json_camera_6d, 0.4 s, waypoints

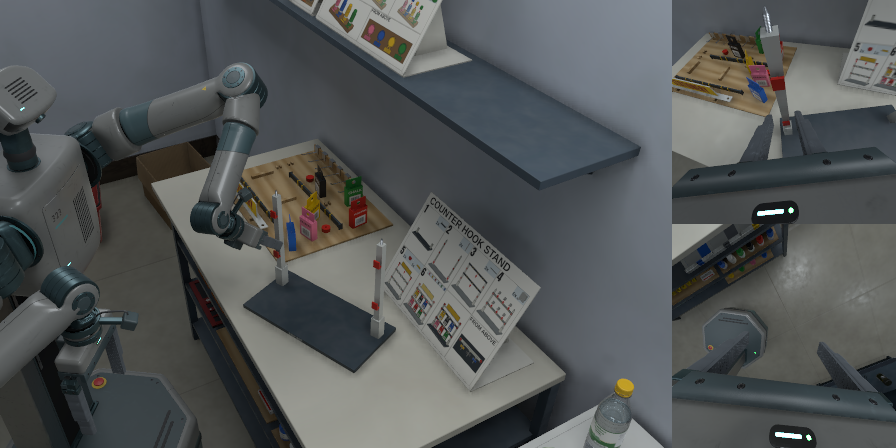R -428 318 1222, 0 80 60, -12 59 -80, 128. L -170 46 1716, 44 23 87, 80 35 -49, 40. Base. Camera 1999, 0 -80 -60
{"right": {"position": [-0.428, 0.318, 1.222], "rotation": [0.993, 0.072, -0.097, -0.121, 0.594, -0.795], "gripper": 0.128}, "left": {"position": [-0.170, 0.046, 1.716], "rotation": [0.416, -0.909, 0.026, 0.797, 0.350, -0.493], "gripper": 0.040}, "base": [0.000, 0.000, 0.000]}

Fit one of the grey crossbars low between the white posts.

{"right": {"position": [-0.428, 0.318, 1.223], "rotation": [0.993, 0.071, -0.098, -0.121, 0.594, -0.795], "gripper": 0.128}, "left": {"position": [-0.224, 0.007, 1.727], "rotation": [0.320, -0.917, 0.239, 0.861, 0.176, -0.477], "gripper": 0.039}, "base": [0.000, 0.000, 0.000]}
